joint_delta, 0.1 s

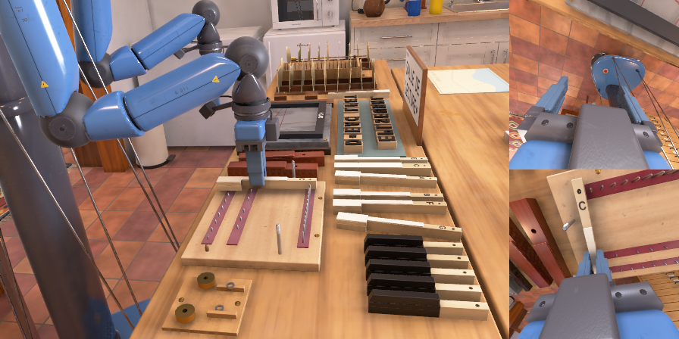R joints -7 -2 111 0 -109 17, 414 -177 926, 0 0 -100, -18 -98 0, 12. L joints 21 -17 131 0 -114 -21, 300 300 960, 0 0 -100, 0 -100 0, 94. Torso joints 781. Base. Camera 441 -916 1294, -4 90 -43, 100 0 -9

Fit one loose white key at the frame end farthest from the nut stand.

R500499494500508500496
